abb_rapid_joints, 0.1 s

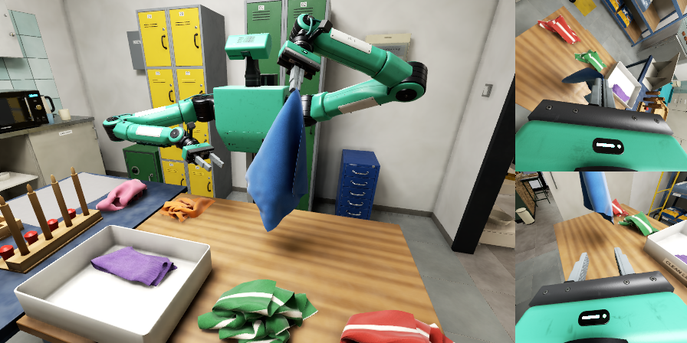R joints 73 56 -87 139 -146 26 39, 449 -35 207, 39 86 -33, 92 -39 8, 50. L joints 123 58 -78 124 84 -95 100, 517 246 478, 71 1 -70, 41 -82 40, 2. Torso joints 596. Base. Camera 1190 335 516, -89 -25 -38, -27 96 0
T_ROB_R: MoveAbsJ [72.6,56.3,-87.1,139.3,-145.6,25.9,38.7], vmax, fine, tool0;
T_ROB_R: g_MoveTo 50.1;
T_ROB_L: MoveAbsJ [122.6,58.0,-78.5,123.9,84.4,-94.7,100.0], vmax, fine, tool0;
T_ROB_L: g_MoveTo 1.6;
Set_torso [595.6];
Set_base [0.0,0.0,0.0];

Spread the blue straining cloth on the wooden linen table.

T_ROB_R: MoveAbsJ [72.7,55.9,-87.0,139.1,-145.6,26.2,38.8], vmax, fine, tool0;
T_ROB_L: MoveAbsJ [122.4,58.4,-78.4,123.9,84.4,-94.3,99.7], vmax, fine, tool0;
T_ROB_L: g_MoveTo 0.0;
Set_base [-0.4,-1.7,-0.3];
